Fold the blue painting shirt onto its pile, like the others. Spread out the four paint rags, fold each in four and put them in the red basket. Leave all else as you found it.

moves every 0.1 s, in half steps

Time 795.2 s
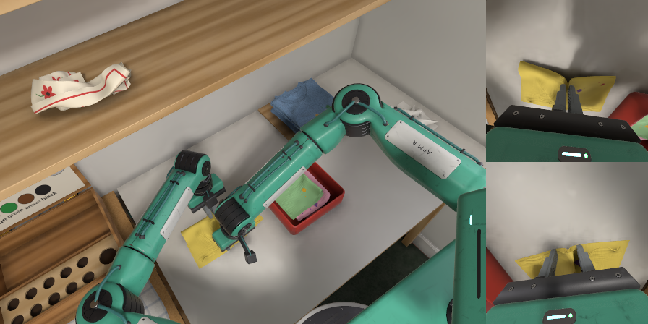C554 R477732347491599512421500439040e555640384 L462723365510599486580500560006e425667285

R502508499499500498495
hold
R502508499498500501497
R503508500498500501490
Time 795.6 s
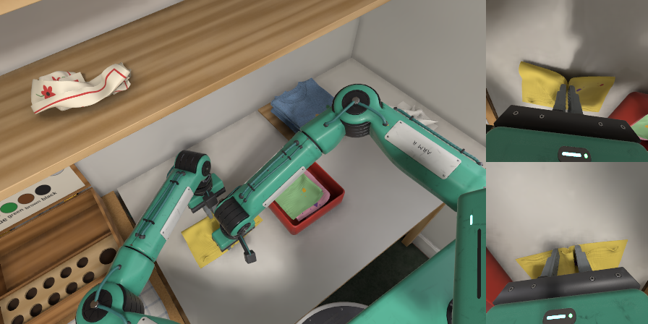C554 R477732347491599511421500439025e555641384 L462723365510599486580500560006e425667285

R504508499500500500497
hold
hold
L503500500
R503508500500500500496
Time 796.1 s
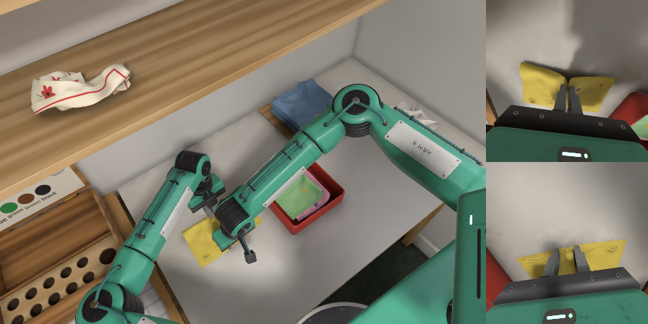C554 R477732346492599511421500439029e555641384 L462723365510599486580500560006e425667285

hold
hold
R503508498500500500497
R504508499500500500495
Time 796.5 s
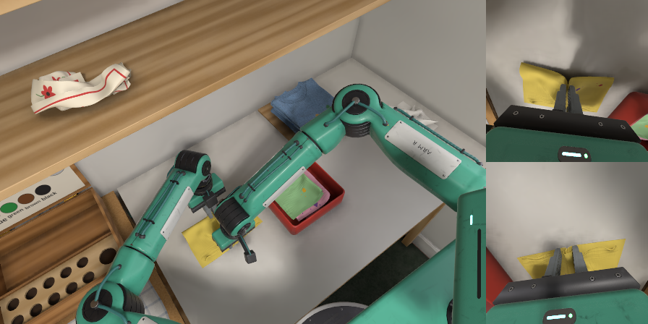C554 R477732346492599511421500439023e555641384 L462723366510599486580500560006e426667285

hold
R503508500500500500497
hold
R502508499500500500496
